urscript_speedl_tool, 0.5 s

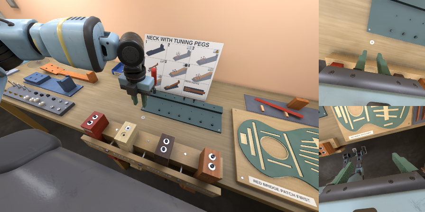R 404 145 -38, 0 100 0, 94 0 -34, 110. L -78 338 321, -1 100 -1, 94 1 -34, 29. Base. Head 20 48. Camera 447, 0 74 67, 100 0 0

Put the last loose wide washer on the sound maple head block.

speedl(in_tool([0.000, 0.000, 0.000, 0.00, 0.00, 0.00]), a=5) # right
rq_move(0) # right
speedl(in_tool([0.011, -0.002, 0.116, 0.00, 0.00, 0.00]), a=5) # left
rq_move(189) # left
set_base([0.000, 0.000, 0.000])
set_head([0.00, 0.00])
